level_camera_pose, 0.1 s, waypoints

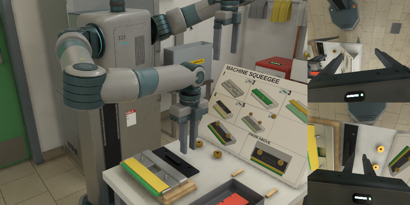R 106 532 848, 0 100 0, 80 0 60, 30. L 280 284 1146, 0 100 0, 66 0 75, 128. Base. Camera 579, -1 39 92, 100 2 0
R526633462500600500580500560030 L570571536500600500566500575128 B500500500

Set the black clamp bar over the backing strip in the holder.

R517632459500600500581500559030
